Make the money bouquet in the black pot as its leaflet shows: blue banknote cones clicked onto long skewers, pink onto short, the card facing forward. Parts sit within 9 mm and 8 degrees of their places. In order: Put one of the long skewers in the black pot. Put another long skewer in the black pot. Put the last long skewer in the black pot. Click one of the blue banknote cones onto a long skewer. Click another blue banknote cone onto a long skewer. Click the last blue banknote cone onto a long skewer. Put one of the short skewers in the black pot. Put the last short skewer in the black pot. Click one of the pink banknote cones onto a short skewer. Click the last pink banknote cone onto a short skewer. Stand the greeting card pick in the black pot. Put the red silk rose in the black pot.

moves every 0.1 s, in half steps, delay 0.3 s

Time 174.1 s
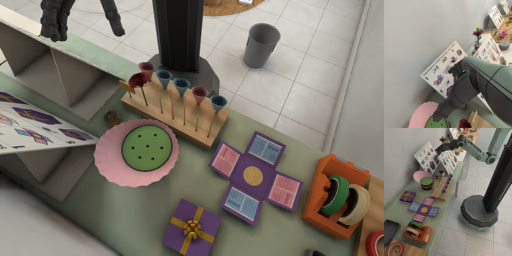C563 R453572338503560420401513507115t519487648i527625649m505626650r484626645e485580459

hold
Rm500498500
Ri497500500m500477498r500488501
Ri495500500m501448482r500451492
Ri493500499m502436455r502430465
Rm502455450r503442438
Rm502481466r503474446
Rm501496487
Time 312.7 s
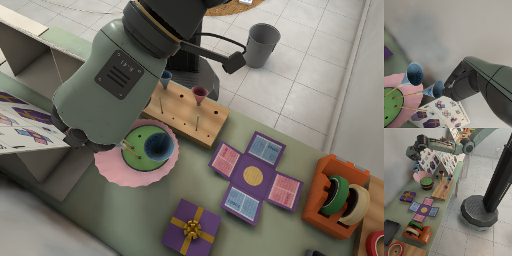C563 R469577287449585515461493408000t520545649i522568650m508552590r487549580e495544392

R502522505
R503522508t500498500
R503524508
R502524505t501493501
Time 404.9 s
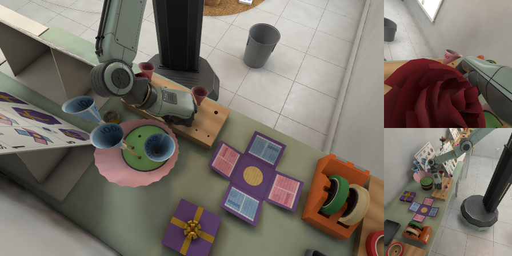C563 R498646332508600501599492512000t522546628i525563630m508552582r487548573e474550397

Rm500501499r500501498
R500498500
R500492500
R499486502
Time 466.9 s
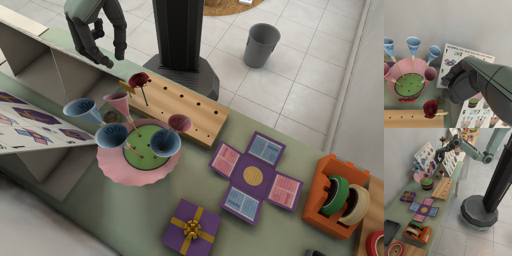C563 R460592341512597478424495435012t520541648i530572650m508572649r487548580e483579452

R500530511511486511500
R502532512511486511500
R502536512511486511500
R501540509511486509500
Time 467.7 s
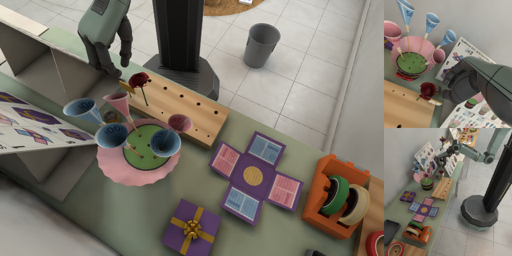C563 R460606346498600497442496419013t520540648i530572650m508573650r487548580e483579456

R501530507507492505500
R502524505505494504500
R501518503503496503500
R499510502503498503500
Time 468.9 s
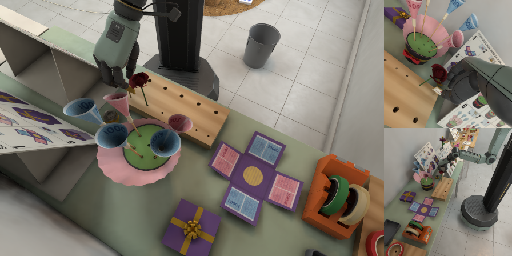C563 R459622350488599506453500412013t520540648i530572650m508573650r487548580e484580460

R497512501
hold
hold
Rt500502500i500499500m500499500
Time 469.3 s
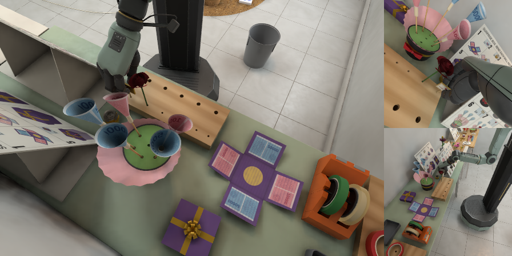C563 R458630351488599506453500412013t520540648i530572650m508573650r487548580e484580461

Rt500505500i500496500m500496500
hold
Rt500504500i500496500m500495500
Rt500504500i500496500m500496500
Rt500504500i500496500m500495500
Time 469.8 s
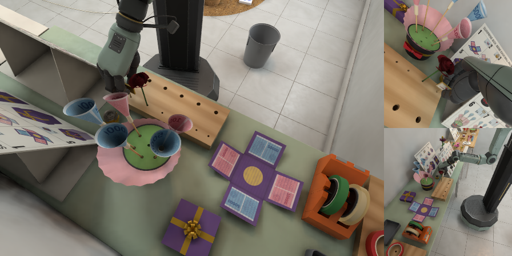C563 R458630351488599506453500412010t520542649i530571650m508571650r487548580e484580462

Rt500499500m500498500
Rt500503498i500499499m500499499r500500499
Rt500506498i499499499r500500496
Rm500499499
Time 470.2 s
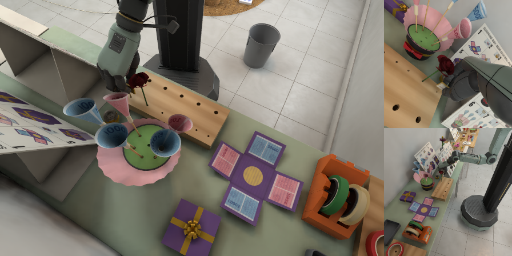C563 R458630351488599506453500412002t520545649i531567650m508566650r487548580e484580462

Ri500498499m500498499r500500496
Ri500497499m500497499r500500497
Rr500500497
R500498500r500501497
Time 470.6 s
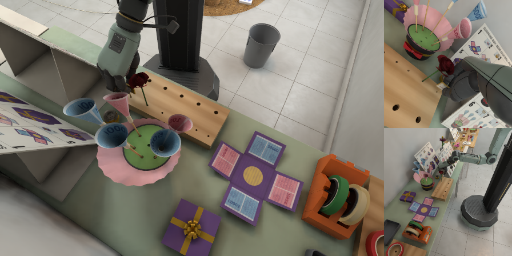C563 R458630351488599506453500412001t520546648i530567650m508567650r487548576e484580462

R500482500
R500464500
R499450497r500501498
R499442493
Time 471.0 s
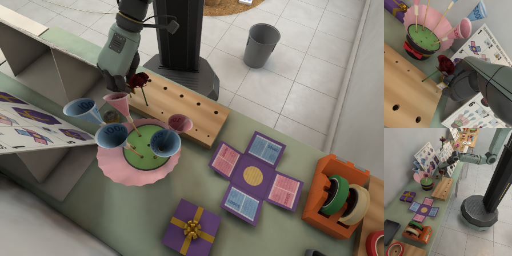C563 R458630351488599506453500412001t520546648i531566650m508566650r487549572e484580462

R494432482497500501500
R494424474
R497412464497498503500
R506406459495498502500
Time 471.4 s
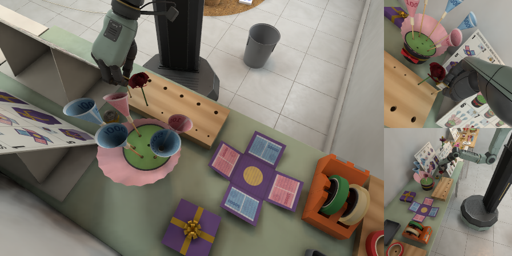C563 R458619350488599506453499412001t520546648i531566650m508566650r487550570e484580460

R519414460495498502500
R532430464494496504500
R548450468492496503500
R560468471492498503500t501505499
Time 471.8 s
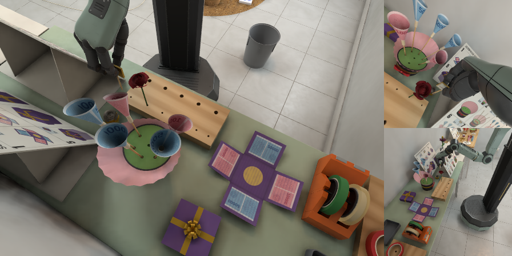C563 R458601343486599502454495412001t520546648i531566650m508566650r487550570e483578450

R566490471494498504500
R568506465492496503500
R561526458492496503500
R550542453492496503500
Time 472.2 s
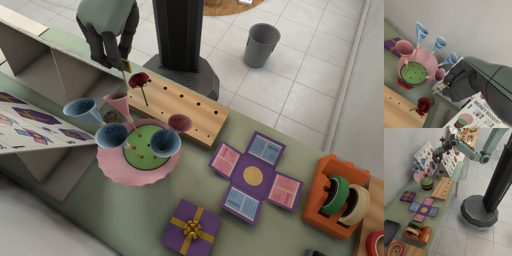C563 R467589335484599496456489411001t520546649i531566650m508566650r487550570e485577442

R535556452492498503500
R524564452493498501500
R514556460494498500500
R504540474494498500500
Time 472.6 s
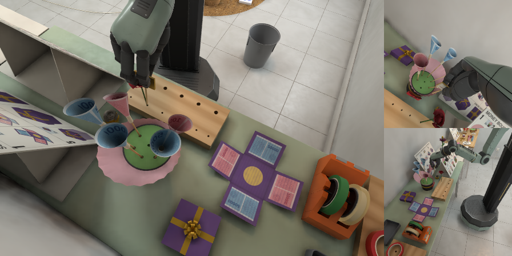C563 R481594326480598491459483411001t520546649i531566650m508566650r487550570e489576439

R501522487496498500500
hold
hold
hold
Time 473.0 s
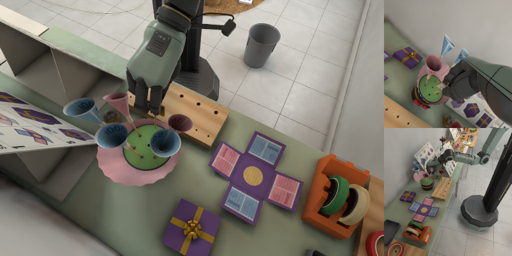C563 R484605317480597487460479411001t520546649i531566650m508566650r487550570e490575437

R499510502499502502500
R498520504498504504500
R499522502
R500520500
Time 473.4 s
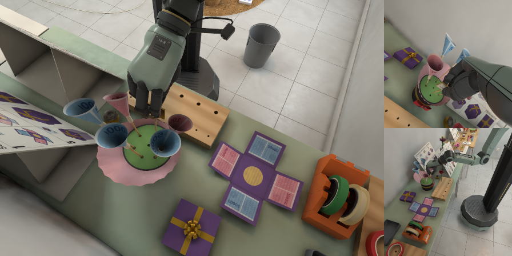C563 R485606317479597486460479411001t520546649i531566650m508566650r487550570e490575437

R499516497
R497518497
R495526496
R496532494
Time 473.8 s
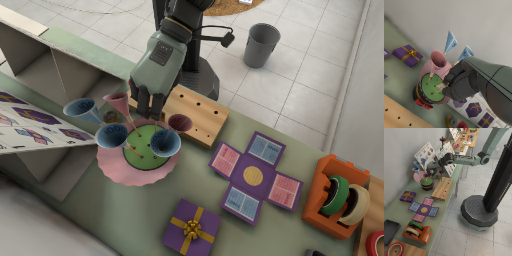C563 R484611317478596486459477412001t520546649i531566650m508566650r487550570e491575438

R499532493
R499528493
R499518497
hold
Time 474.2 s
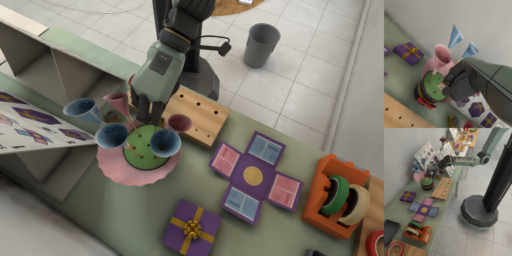C563 R484616316478596486459477412001t520546649i531566650m508566650r487550570e490575438

hold
hold
Rt501504499i500499500
Rt500501500m500499500
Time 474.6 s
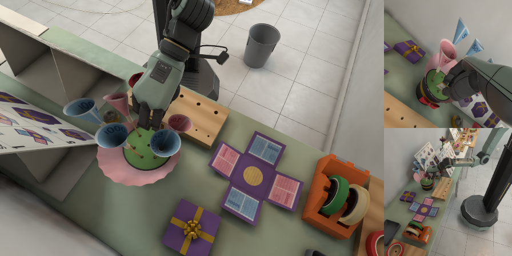C563 R483620315478596486459477412001t520546649i531566650m508566650r487550570e490575437

Rt500499500i500500499m500501500
Ri500500499
Rt500499500i500501500m500501500
Rt500499500i500502501m500501500
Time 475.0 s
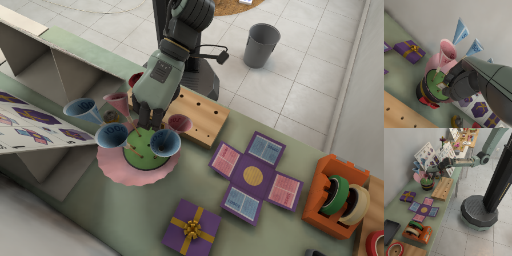C563 R483620315478596486459477412002t520546649i531567650m508566650r487550570e490575437

Rt500497500i500504501m500503500
Rt500495500i500504500m500505500r500499503
Rr500499506
Rr500499507
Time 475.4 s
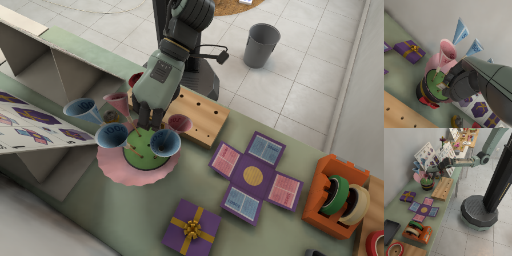C563 R483620315478596486459477412004t520544649i531568650m508568650r487550570e490575437

Rr500499506
hold
Rr500500502
hold
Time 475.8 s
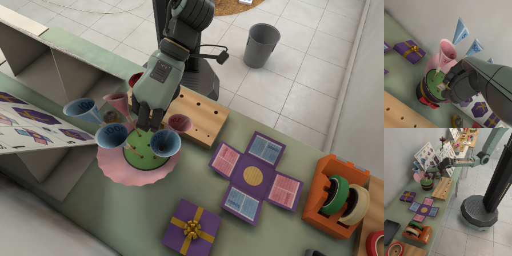C563 R483620315478596486459477412013t520540649i531572650m508573650r487549575e490575437

R500498500r500500501
hold
R500496500t500499500i500502500m500501500
R505478504t500496500i500505500m500504500
R510460508500502500500t500492500i500508500m500508500
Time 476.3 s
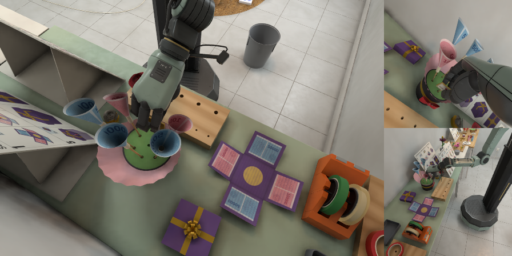C563 R483620315478596486459477412014t520540649i531572650m508573650r487548579e490575437

R515450515501506498500t500490500i500510500m500510500
R519446523502512494500t500489500i500511500m500511500
R521446533503520493500t500489500i500511500m500511500
R521450539504526491500t500489500i500510500m500510500
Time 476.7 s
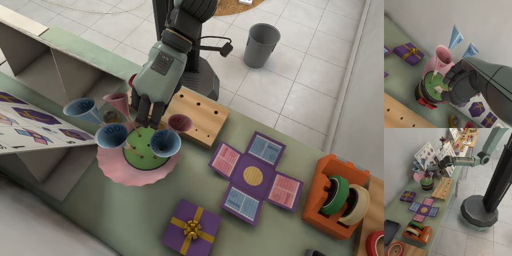C563 R485614317478596486458477412025t520534649i531578650m508579650r487548580e491575438

R512454544505530489500
R502458546503534488500
R487470547503536488500
R475482544505536487500
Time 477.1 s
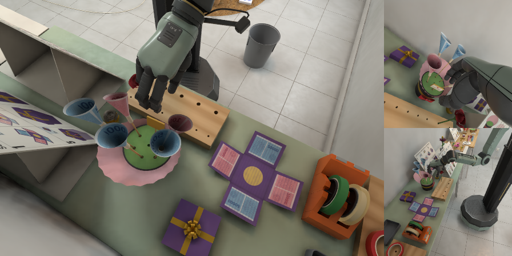C563 R489602325482598490443482420052t519521649i531592650m508592650r487548580e493575438

R464496541505536487500
R452506538505536487500
R444514535505534489500
R444518531504530491500
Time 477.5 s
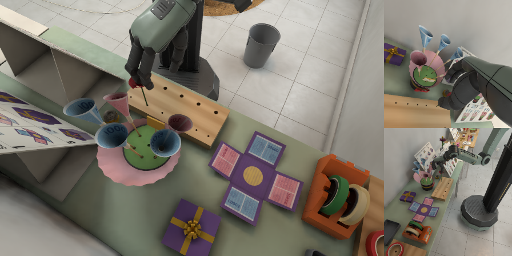C563 R486597335490599495422489438056t519518649i531594650m508594650r487548580e493575437

R451520523503522493500
R463518517502516494500
R479510509
hold
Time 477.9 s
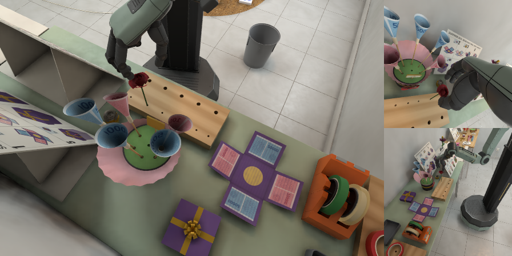C563 R475600342498600499409498458056t519518649i531594650m508594650r487548580e490575438

hold
hold
hold
hold
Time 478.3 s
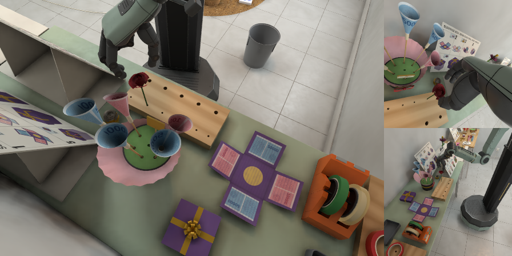C563 R471602344500600500407500462056t519518649i531594650m508594650r487548580e488576439

hold
R496526498500502500500
R494550498
R496556498
R498550499
R500548500
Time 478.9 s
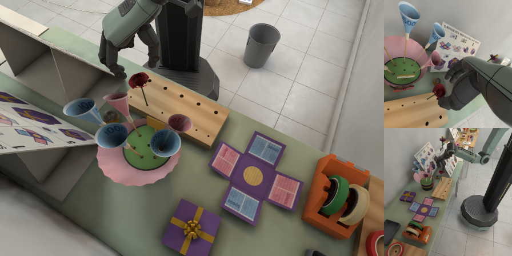C563 R471604344500600500407500463056t519518649i531594650m508594650r487548580e488576440

R502546501
R502540501
R500534500498502499500
R500520500
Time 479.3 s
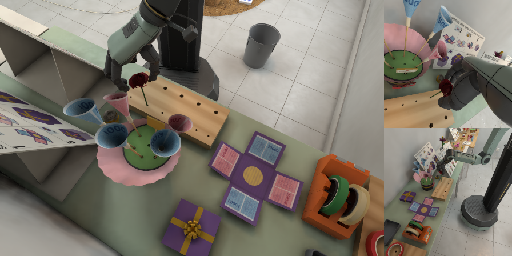C563 R470616343500600500407500463056t519518649i531594650m508594650r487548580e488577442

R500506500500500500500
hold
Rt500505500i500498500m500498500
Rt500508500i500495500m500494500
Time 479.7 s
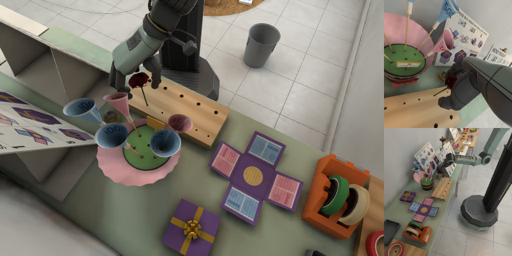C563 R471623343500600500407500464056t519518649i531594650m508594650r487548580e488577443

hold
Rt500505500i500495500m500494500
Rt500504500i500495500m500494500
Rt500504500i500495500m500494500
Rt500505500i500495500m500494500
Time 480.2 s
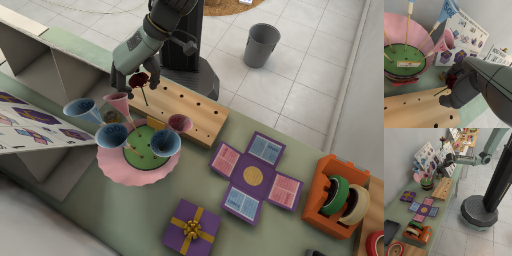C563 R471623343500600500407500464045t520525649i531590650m508589650r487548580e488577443

Rt500505500i500495500m500494500
Rt500505500i500495500m500494500
Rt500505500i500495500m500494500
Rt500505500i500495500m500494500
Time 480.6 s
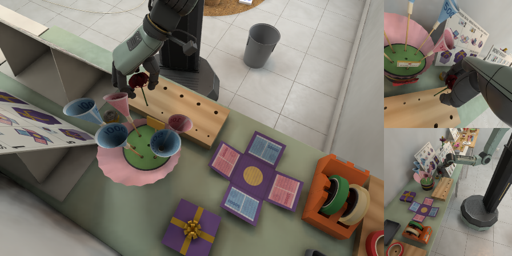C563 R471623343500600500407500464034t520530649i531584650m508582650r487548580e488577443

Rt500506500i500495500m500494500
Rt500506499i500495500m500494499
Rt500501499i500498500m500494499
Ri499500500m500495500
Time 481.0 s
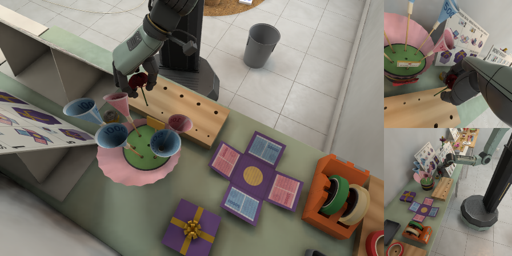C563 R471623343500600500407500464021t520536649i531577650m508574650r487548580e488577443

Rm500495500
Rm500495500
Rt500503499i500497499m500500499r500500499
Rr500500497
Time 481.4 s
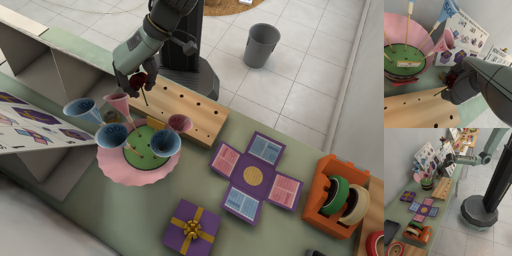C563 R471623343500600500407500464013t520538648i531574650m508567650r487548580e488577443

Rt500504500m500501500r500500496
Rr500500496
Rr500501497
hold
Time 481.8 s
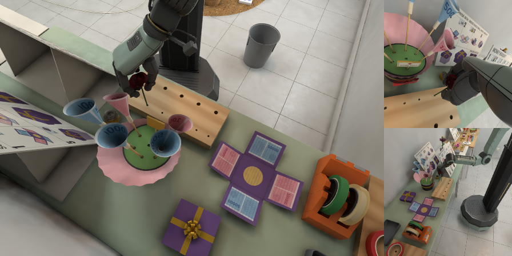C563 R471623343500600500407500464010t520539648i531573649m508564649r487548578e488577443

R500496500t500502499r500501499
R502488501
R504476502
R502464501t500502500i500498500
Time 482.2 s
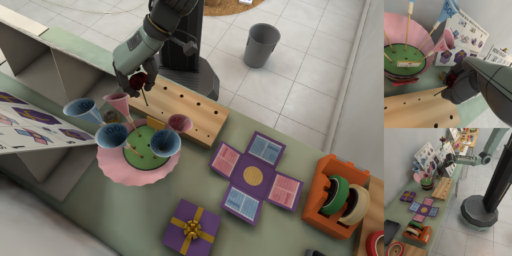C563 R471623343500600500407500464009t520540649i531573649m508564649r487549574e488577443

R500458500
R498460495r500500499
R496462488t500502500i500498500m500499500
R496466483
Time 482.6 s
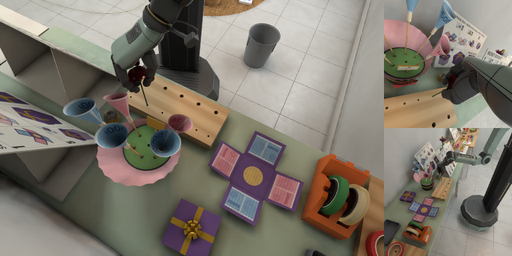C563 R471617344500600500407500464007t520542648i531572649m508564649r487550574e488577443

R497474486m500498500
R498486490t500502500i499498500
R499496497
Rt500503499
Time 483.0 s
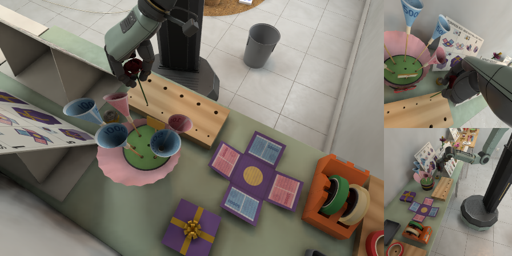C563 R470609341500600500407500464005t520542648i531571650m508563650r487550573e488576439

Ri500498499
R503496499
R512482498501502503500i500498500m500498500
R520462493501506503500m500498499
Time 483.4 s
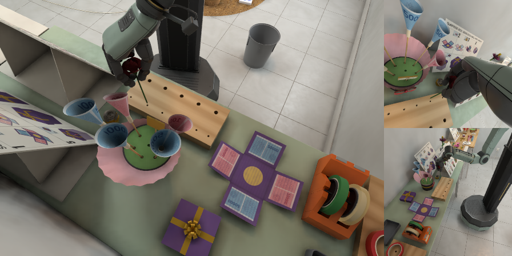C563 R470608340500600500407500464004t520543648i530570650m508562650r487550573e488575438

R523442477503508503500
R523430460502508505500t500502500
R520426441502508505500t500503500
R515430428503508503500t500504499i500498499r500500499
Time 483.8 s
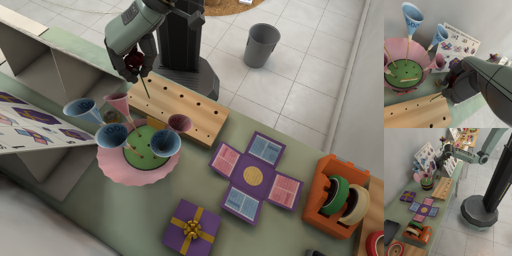C563 R473602339499600500406499467002t520544648i530569650m508561649r487550573e490574435

R508442419503506503500t500505499m499498500
R503456415r500501498
R501476425501502503500m500497499
R500494437i500499500
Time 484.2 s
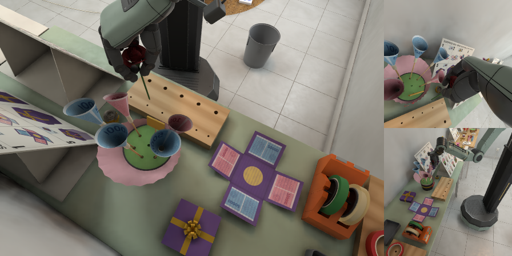C563 R477587326495600503404496472001t520544648i530568649m508561649r487550572e494566417

R499514454498502499500
R498532469498502499500i500499500
R499550482t499503499i500499500
R499558491
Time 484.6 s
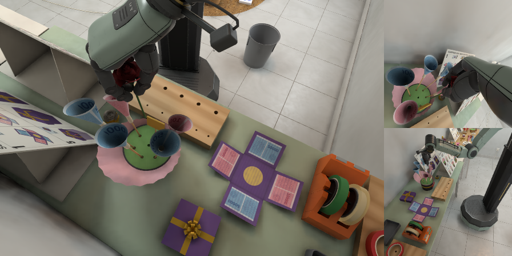C563 R477583310494600504404495474000t520546648i530567649m509561650r487551571e496554402

R499556497
R499544502
R499524502
hold
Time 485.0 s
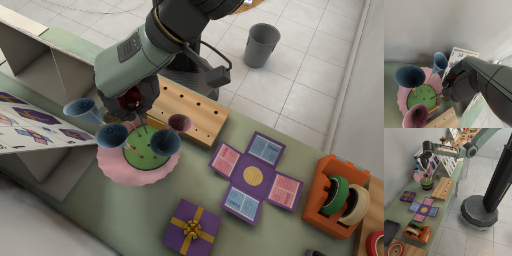C563 R477594306494600504403495475000t520546648i530566649m509561650r487551571e496552399

Rt499501500r500499501
hold
R501502498r500499502
R504510491
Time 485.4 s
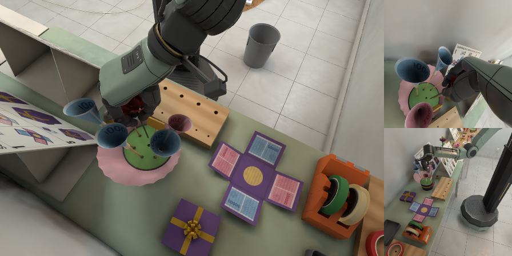C563 R477598306494600504403495475000t520546648i530565649m509561650r487551571e496553400

R505516483499502502500
R503518486
R500514494
R496512500
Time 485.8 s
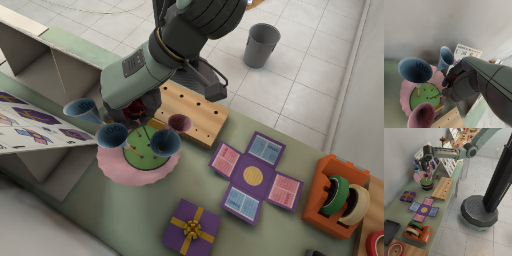C563 R477600305494600504403495475000t520545648i530565649m509561650r487549572e496552400

R495512502
R497514501
R498514499
R501514498
